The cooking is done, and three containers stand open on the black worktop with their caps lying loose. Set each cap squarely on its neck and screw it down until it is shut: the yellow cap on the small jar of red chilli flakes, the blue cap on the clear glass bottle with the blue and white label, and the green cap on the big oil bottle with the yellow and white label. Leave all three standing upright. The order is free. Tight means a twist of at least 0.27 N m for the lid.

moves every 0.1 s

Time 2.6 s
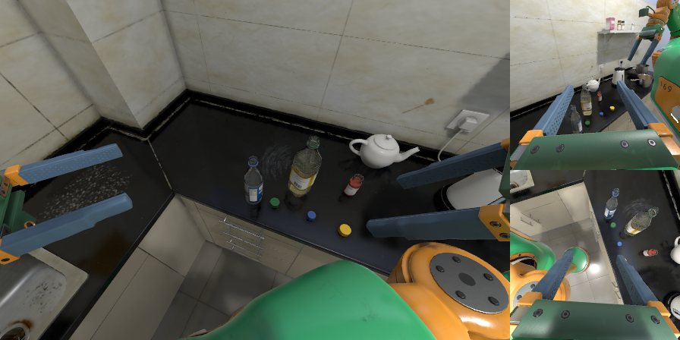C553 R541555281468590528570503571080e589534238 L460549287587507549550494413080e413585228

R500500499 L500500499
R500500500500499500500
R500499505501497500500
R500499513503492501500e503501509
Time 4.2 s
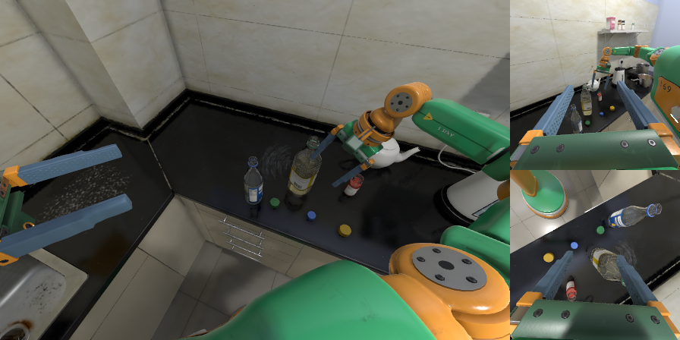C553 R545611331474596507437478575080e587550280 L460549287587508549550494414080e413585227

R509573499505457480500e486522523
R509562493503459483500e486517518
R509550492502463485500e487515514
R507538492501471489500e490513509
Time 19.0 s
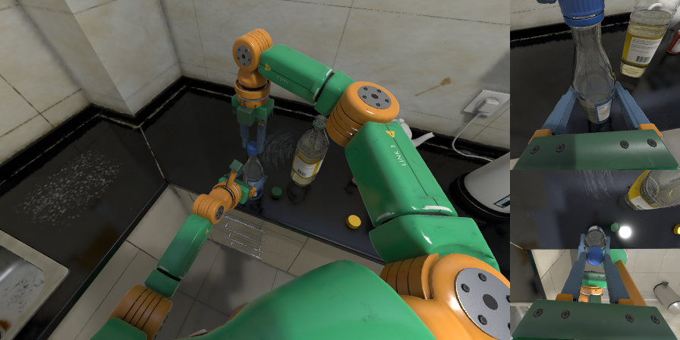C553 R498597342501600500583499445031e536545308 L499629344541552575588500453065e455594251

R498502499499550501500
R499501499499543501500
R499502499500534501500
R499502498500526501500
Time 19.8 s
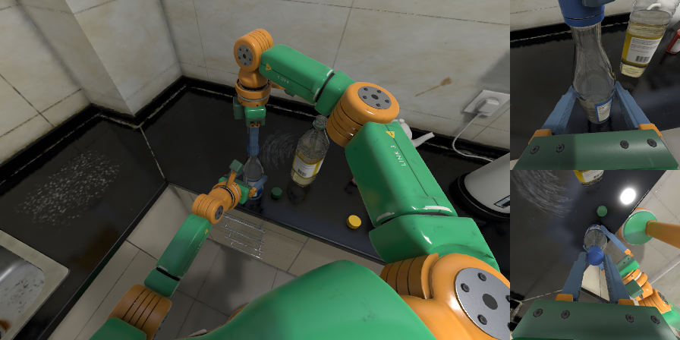C553 R498597342500600500514500401031e536545308 L500629344541552575588500452065e455594251

R499502498500505500500
R500502498500505500500
R500501498500506500500
R500500498500499500500 L500498498500500500500
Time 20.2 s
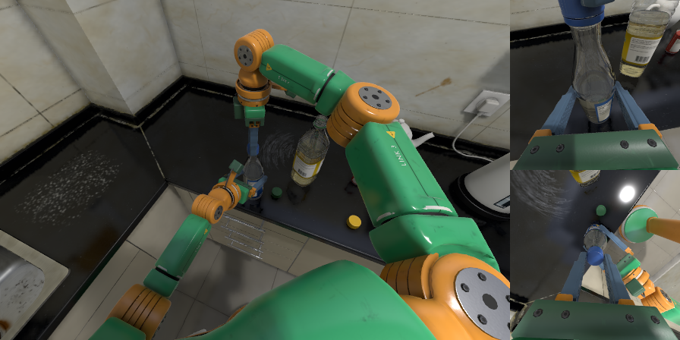C553 R498597342500600500509500400031e536545308 L500629344542551575587500451065e455594251

hold
hold
hold
hold
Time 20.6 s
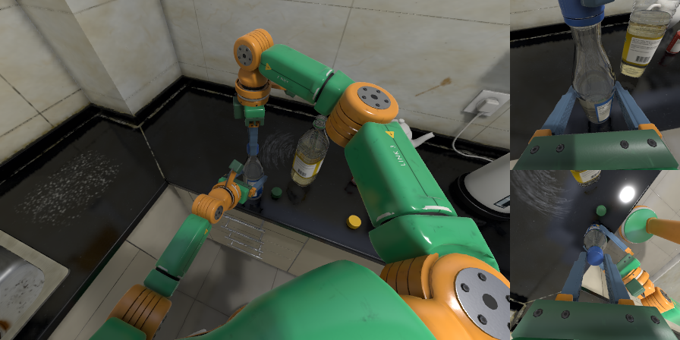C553 R498597342500600500511500401031e536545308 L500629344541551575588500452065e455594251

R500500497500499500520 L500499498500501500515
hold
L500500497500500500500
hold
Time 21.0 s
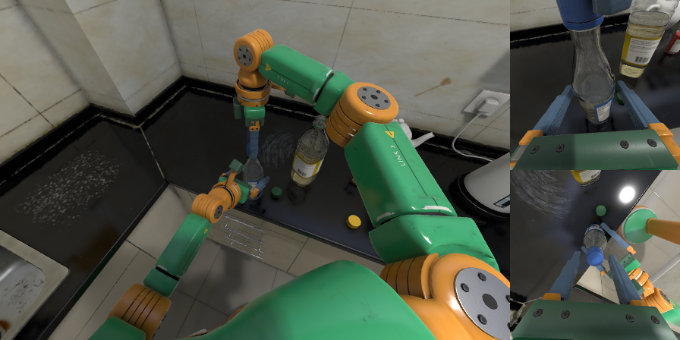C553 R498598342500600499512499401051e536545308 L500629344542551575588500452080e455594252

hold
hold
R500498498 L498499497
R500494498 L497497495
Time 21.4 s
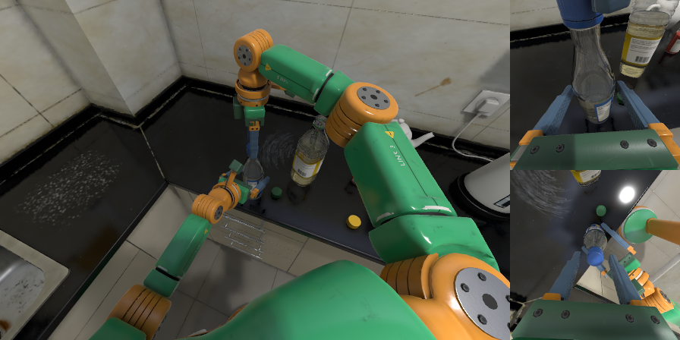C553 R498597342500600499512499401051e536545308 L499629343541551575588500452080e455594251

R500490497501499500500 L495494491
R502486496502497501500 L493490486
R505484495504493501500 L491486481
R510484493507487502500 L489482476500501500500
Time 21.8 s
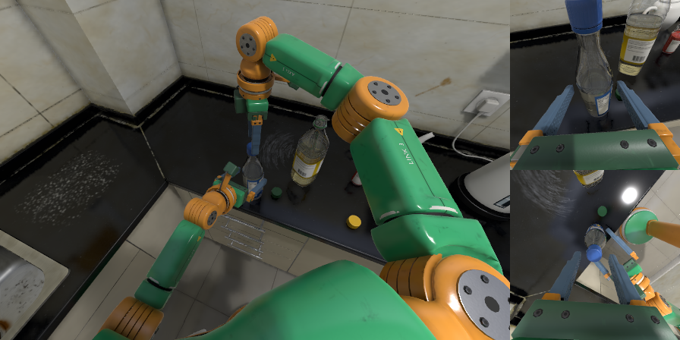C553 R499592342499600502517502402051e539542308 L497625338541551575588500452080e452597246

R514487491511481502500 L489478472501503499500
R518491489515474502500 L492474468501506498500
R520497488516470501503 L495470465501508498500
R521503488515468498500 L499465463502511498500
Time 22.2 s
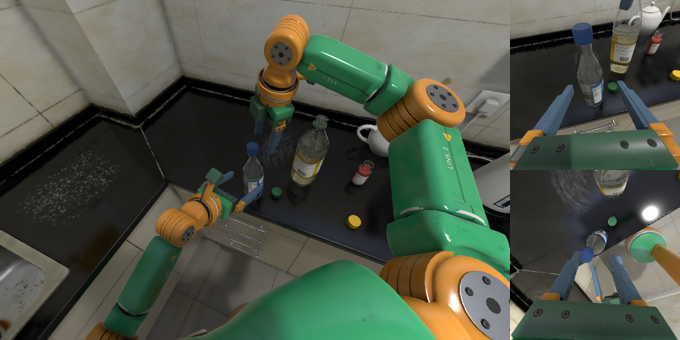C553 R506588339492597521550522416054e556543306 L493614326548549573584499446080e442599239

R520510489514467496500 L502464464503512498500
R518517490512467493500 L504467467504511498500
R516523491509466491500 L504473473503509499500
R514529491506465489500 L503482481502507499500
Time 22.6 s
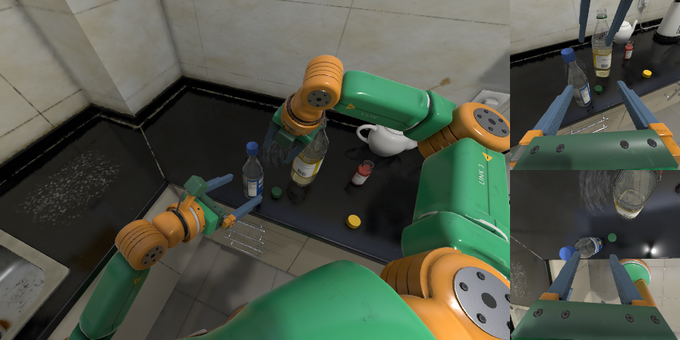C553 R514595336486594533585528455054e570548300 L494600313559545567575500434080e434598236

R514533492505466489500 L502489489502505499500
R513535494505467489500 L501495495
R511537496505469490503
R508541498505472491500
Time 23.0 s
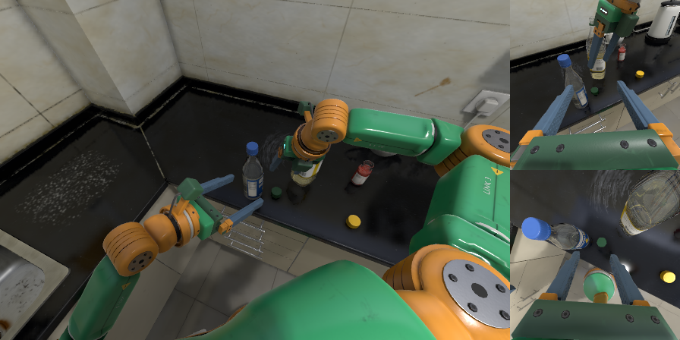C553 R519610333485594532599514503057e576552295 L494597310562544565572500431080e432597235

R505545501505477492500
R502549505505481494500e495512503
R500549507504485495500
R499543507503488496500
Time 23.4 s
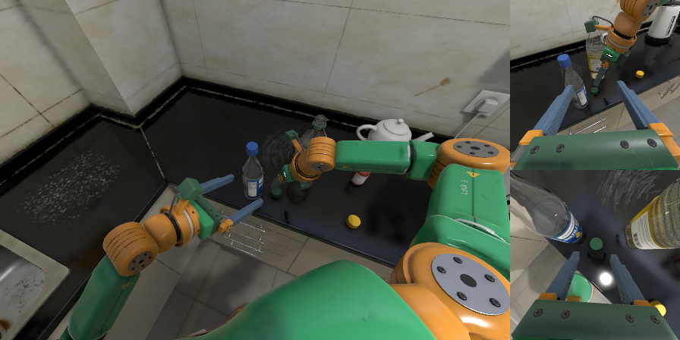C553 R521631335485593533594503534057e574558295 L494597310562544565572500431080e432597235

R498533505503491498500
R499522504502494499500
R499512502502497499500
R499505500
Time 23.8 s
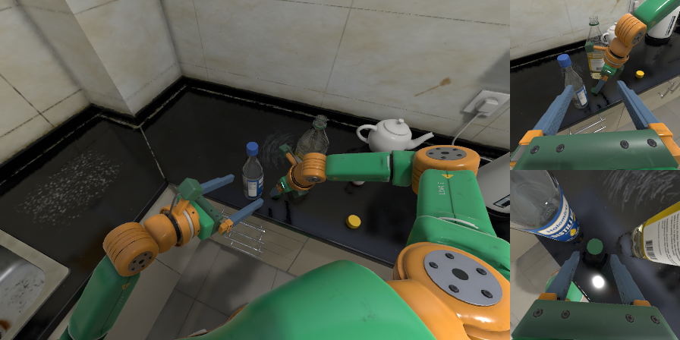C553 R521642337484593533590500543057e571562297 L494597310562544565572500431080e432597235

hold
hold
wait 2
R499499500
R499499501
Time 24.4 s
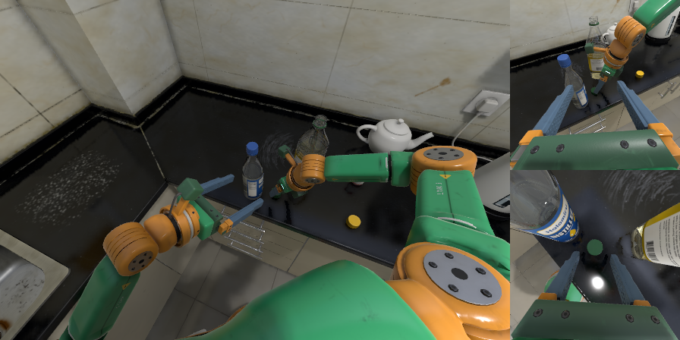C553 R521642338484593534590499543057e571563297 L494597310562544565572500431080e432597235

hold
hold
R499502500
R498507502
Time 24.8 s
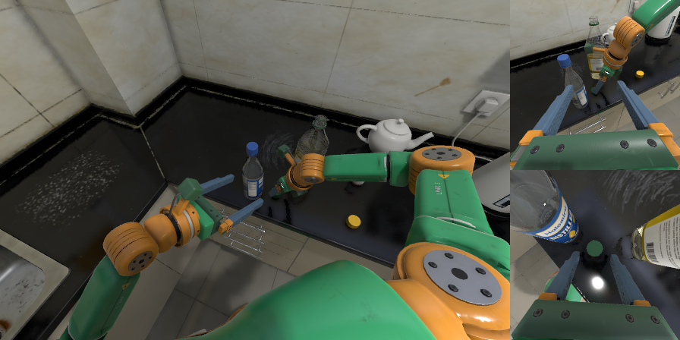C553 R520643338484593534590499543057e571563297 L494597310562544565572500431080e432597235

R497513504
R496517506500501500500
R496517506
R496515505
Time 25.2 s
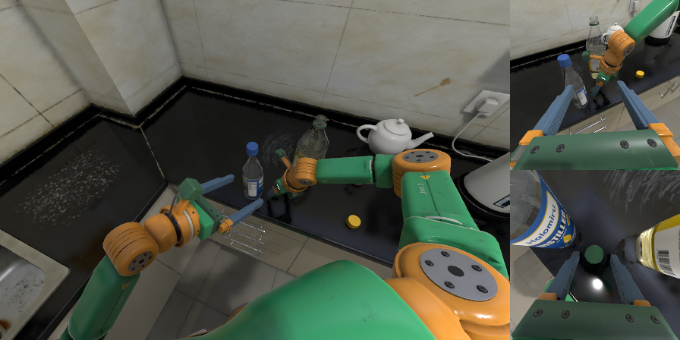C553 R519650341485593534590500543057e567566299 L494597310562544565572500431080e432597235

R497510503
R499506501
hold
R500500499500500500460
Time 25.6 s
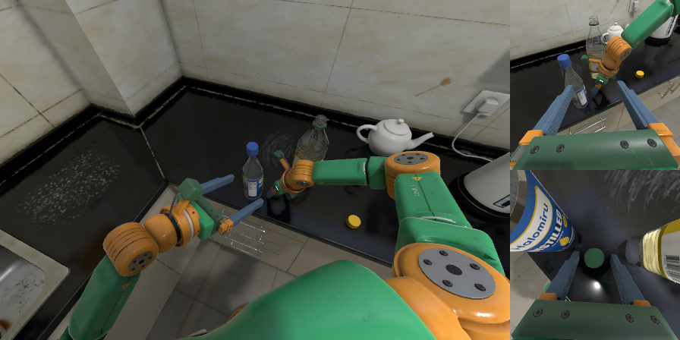C553 R519653342485593534590500543054e565568299 L494597310562544565572500431080e432597235

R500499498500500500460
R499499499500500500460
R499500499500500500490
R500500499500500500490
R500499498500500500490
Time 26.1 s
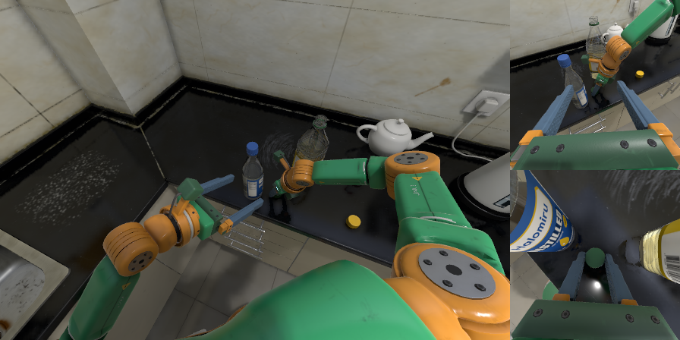C553 R518653342484593533590500543036e565568299 L494597310562544565572500431080e432597235

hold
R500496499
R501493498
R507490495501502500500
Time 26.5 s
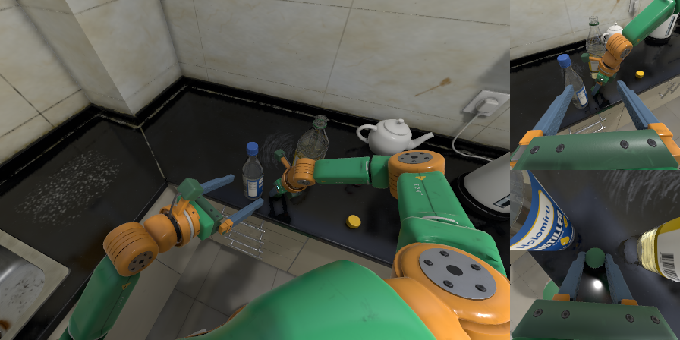C553 R519651341485593533591500542036e565567299 L494597310562544565572500431080e433597235

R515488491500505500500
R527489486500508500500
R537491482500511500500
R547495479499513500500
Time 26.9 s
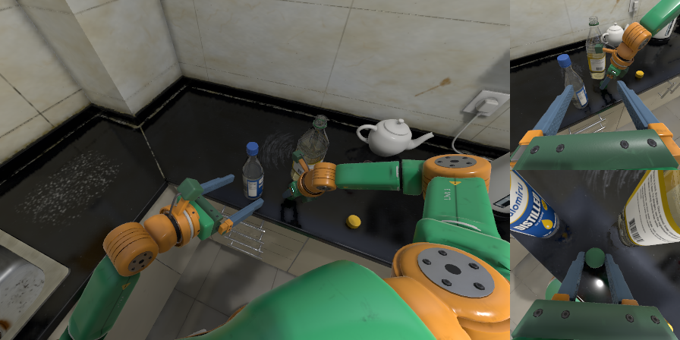C553 R532646336488593536595500530036e575563293 L495597310562543565572500431080e432597235

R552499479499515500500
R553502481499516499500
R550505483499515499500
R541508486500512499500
